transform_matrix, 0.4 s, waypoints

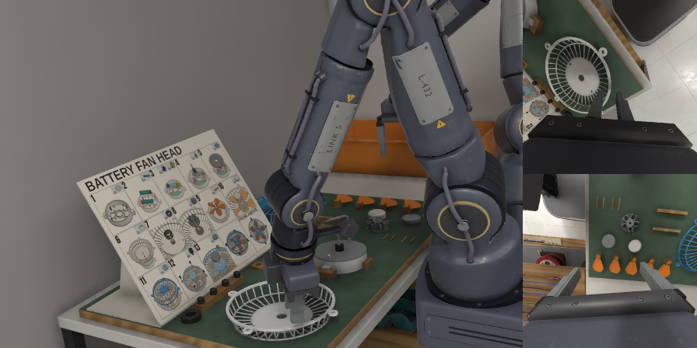R 350 -321 184, 0 0 -100, 98 20 0, 110. L 310 296 90, 24 -24 -94, -67 66 -34, 22. Base. Camera -223 1109 590, 55 -79 -27, -83 -54 -11
right matrix: -0.196 0.981 0.000 0.350 0.981 0.196 0.001 -0.321 0.001 0.000 -1.000 0.184; gripper: 0.110
left matrix: -0.703 -0.668 0.243 0.310 -0.711 0.661 -0.239 0.296 -0.001 -0.341 -0.940 0.090; gripper: 0.022
base: 0.000 0.000 0.000

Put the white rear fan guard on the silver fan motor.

right matrix: -0.196 0.981 0.001 0.351 0.981 0.196 0.002 -0.321 0.002 0.001 -1.000 0.184
left matrix: -0.703 -0.668 0.243 0.321 -0.711 0.661 -0.240 0.284 -0.001 -0.341 -0.940 0.044
